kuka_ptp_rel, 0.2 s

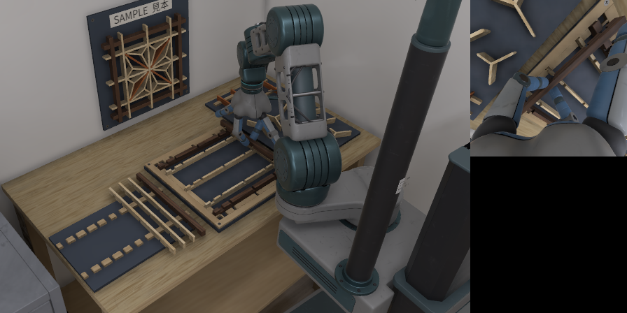R joints -63 84 25 110 1 48 -118, 469 17 857, -5 1 -100, -11 99 1, 8, tips 0 -14 156, 129 0 133, 0 13 158, -129 0 133. Torso joints 559. Base. Camera -408 785 1759, 59 -49 -64, -60 -80 5

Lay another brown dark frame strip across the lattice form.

PTP_REL {A1 0.48, A2 0.54, A3 0.02, A4 0.18, A5 -1.50, A6 -0.04, A7 0.27}
GRIP(0.0)
